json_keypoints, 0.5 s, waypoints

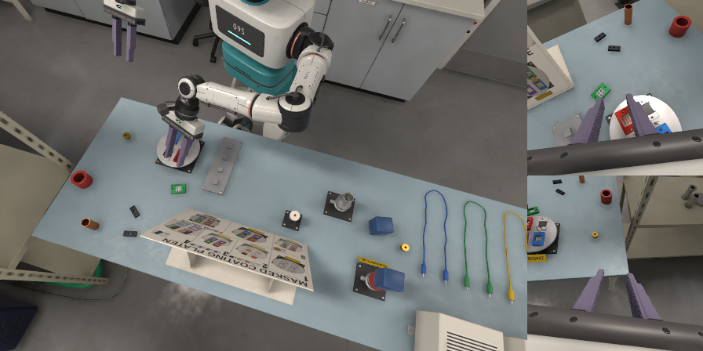R 412 -318 191, 56 10 -82, 17 -99 0, 44. L 570 65 100, 57 2 -82, 2 -100 0, 44. Base. Camera 730 529 910, -34 -22 -92, -62 78 4
{"right": {"points": [344.6, -330.5, 289.1, 406.6, -287.0, 190.7, 417.6, -349.6, 190.5]}, "left": {"points": [501.1, 63.3, 198.5, 570.6, 33.4, 100.1, 569.2, 97.0, 100.3]}, "base": [0.0, 0.0, 0.000]}

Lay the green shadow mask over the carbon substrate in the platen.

{"right": {"points": [344.6, -330.3, 289.1, 406.7, -287.0, 190.7, 417.6, -349.7, 190.6]}, "left": {"points": [550.0, 128.4, 196.2, 593.3, 66.5, 97.7, 625.4, 121.4, 97.8]}, "base": [-0.2, 0.0, 0.000]}
